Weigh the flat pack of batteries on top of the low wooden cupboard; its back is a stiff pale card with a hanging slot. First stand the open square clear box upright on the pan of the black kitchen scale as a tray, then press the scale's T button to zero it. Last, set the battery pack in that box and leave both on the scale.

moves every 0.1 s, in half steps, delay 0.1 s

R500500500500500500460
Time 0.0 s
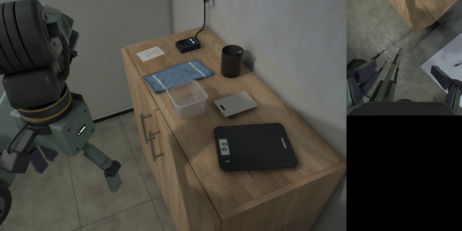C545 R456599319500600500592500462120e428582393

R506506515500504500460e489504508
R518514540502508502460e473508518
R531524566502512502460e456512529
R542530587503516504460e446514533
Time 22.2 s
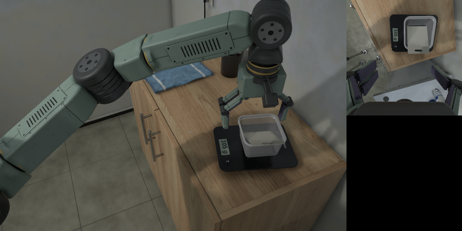C545 R537627373500600500600500504120e453598382

hold
hold
hold
hold
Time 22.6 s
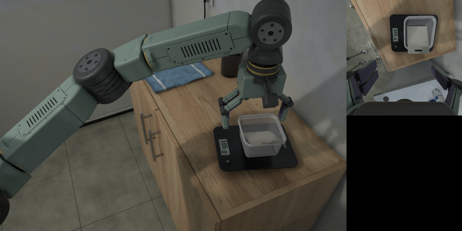C545 R537627373500600500600500504120e453598383

hold
hold
hold
hold
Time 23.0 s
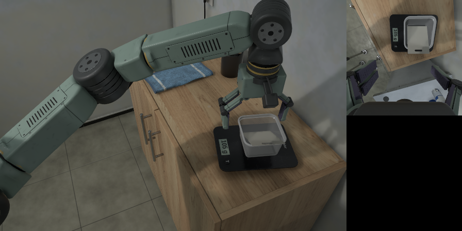C545 R537627373500600500600500504120e453598383

done
